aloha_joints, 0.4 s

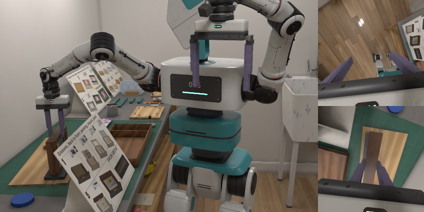R joints 125 6 109 102 57 64 58, 300 -566 168, 0 -1 -100, 47 -88 1, 37. L joints 150 17 -134 58 -34 108 -153, 464 207 479, 0 0 -100, 0 -100 0, 128. Torso joints 350. Base. Camera 1379 509 704, -85 -45 -28, -46 89 -4
[2.626, 0.302, -2.335, 1.013, -0.597, 1.884, -2.676, 1.00, 2.183, 0.104, 1.903, 1.782, 0.996, 1.116, 1.005, 0.29, 0.350, 0.000, 0.000, 0.000]

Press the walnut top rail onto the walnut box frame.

[2.628, 0.302, -2.335, 1.010, -0.597, 1.888, -2.677, 1.00, 2.193, 0.094, 1.889, 1.786, 0.986, 1.134, 1.006, 0.22, 0.349, 0.000, 0.000, 0.000]
